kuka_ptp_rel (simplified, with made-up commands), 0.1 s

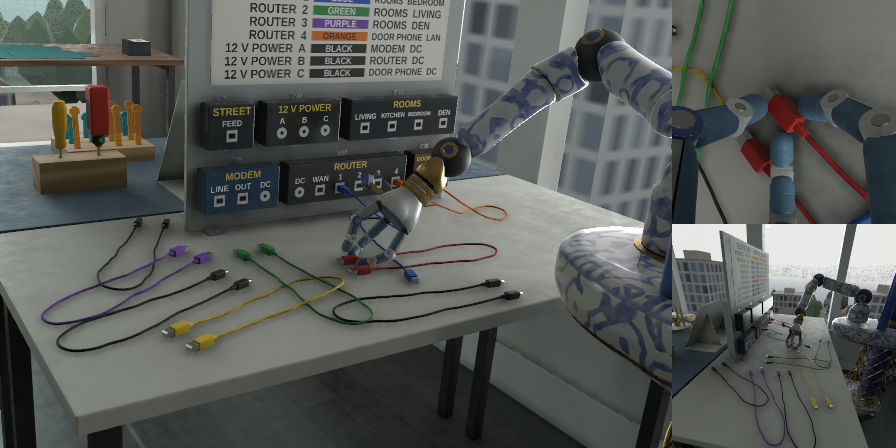R joints 15 71 54 107 -31 8 125, 456 368 819, 1 72 -70, 1 -70 -72, 26, tips 0 -22 146, 19 9 146, -19 9 146. Torso joints 544. Base. Camera -709 979 1315, 85 -41 -32, -41 -91 7

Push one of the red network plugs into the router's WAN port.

GRIP(19.4)
SET_thumb({thumb_x 0.0, thumb_y 0.8, thumb_z 1.0})
SET_index({index_x -0.7, index_y -0.5, index_z 0.9})
